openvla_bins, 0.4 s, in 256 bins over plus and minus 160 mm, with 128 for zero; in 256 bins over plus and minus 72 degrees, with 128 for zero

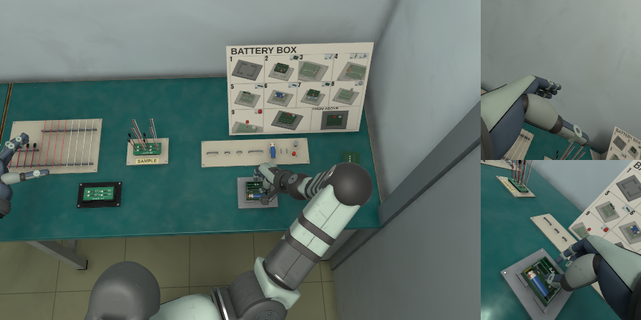R 52 70 1297, -33 48 81, -33 -86 38, 14, tips 12 21 105, 13 57 105, 5 37 63, -8 34 56. L -457 -11 976, 80 -51 33, 58 79 -20, 81, tips 13 10 103, 18 -89 104, 3 -89 105, -11 -90 102. Base. Camera 1279, 0 -40 -92

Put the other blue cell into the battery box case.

149 74 152 143 122 69 46 128 128 128 128 128 128 128 128 128 128 128 128 128 128 128 128 128 128 255 128 128 128 128 128 128 128 128 128 128 128 128 128 128 128
